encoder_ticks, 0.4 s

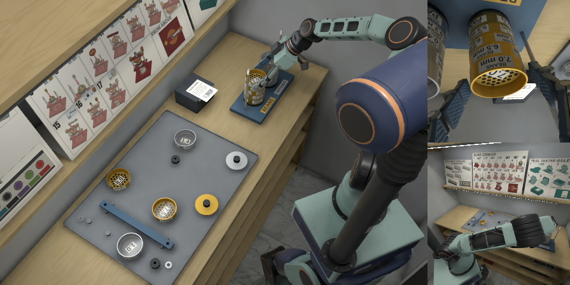R joints 45 59 49 88 -10 37 -71, 651 6 147, 28 51 -82, -88 48 0, 91. Torso joints 386. Base. Camera -323 571 1252, 55 -22 -81, -37 -93 0
2560,2719,2604,3045,1939,2468,1237,91,386,0,0,2048

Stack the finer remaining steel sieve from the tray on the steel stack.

2575,2683,2621,3056,1951,2492,1246,91,386,0,0,2048
